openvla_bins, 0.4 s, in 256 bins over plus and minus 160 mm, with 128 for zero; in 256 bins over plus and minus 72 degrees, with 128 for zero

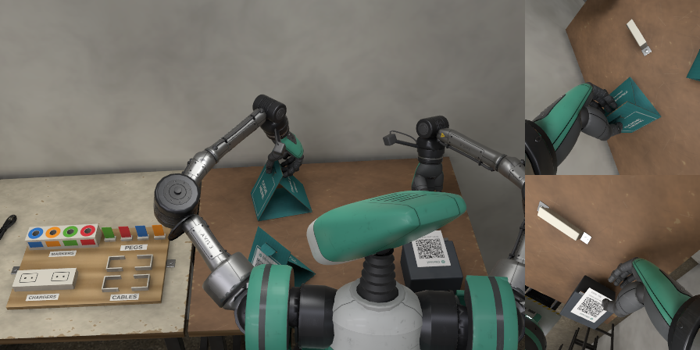R 394 103 1534, -3 94 -35, 5 35 94, 36, tips 15 21 124, 21 73 125, 4 73 125, -12 73 122, -27 75 109. L 40 -11 1633, -38 62 69, -91 -12 -39, 30, tips 15 -24 125, 21 -70 126, 4 -69 125, -12 -69 122, -27 -72 109. Base. Camera 1247, -7 -72 -69

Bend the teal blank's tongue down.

128 128 128 128 128 128 97 128 128 128 128 128 128 128 128 128 128 128 128 128 128 128 129 116 117 126 133 132 75 127 128 128 128 128 128 128 128 128 128 128 128 128 128 128 128 128 128
